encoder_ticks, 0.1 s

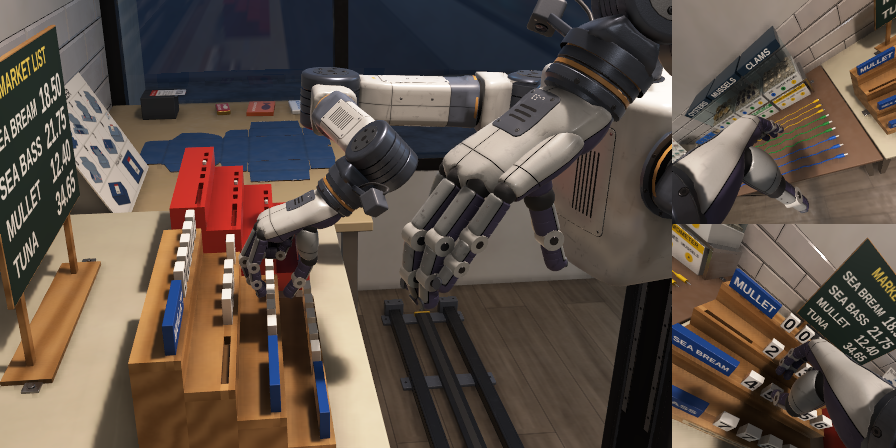R joints 93 16 -90 104 -135 98 -84, 575 3 146, 19 -5 -98, 96 -21 20, 22, tips 15 28 124, 23 65 125, 6 65 125, -10 41 65, -21 39 59. L joints 121 72 -81 93 -92 93 -159, 511 433 365, 0 0 -100, -100 0 0, 96, tips 15 12 123, 21 -106 124, 4 -106 125, -13 -107 122, -28 -104 102. Torso joints 646. Camera 778 891 620, -28 -88 -39, -95 31 -1
3109,2230,1024,3228,515,3164,1098,22,15,28,124,23,65,125,6,65,125,-10,41,65,-21,39,59,3426,2870,1124,3110,1005,3110,238,96,15,12,123,21,-106,124,4,-106,125,-13,-107,122,-28,-104,102,646

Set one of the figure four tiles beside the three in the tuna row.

3087,2179,1001,3167,487,3138,1110,22,15,27,124,24,65,125,6,65,125,-10,41,66,-21,39,59,3426,2868,1125,3111,1005,3110,240,96,15,12,123,21,-106,124,4,-106,125,-13,-107,122,-28,-104,102,646
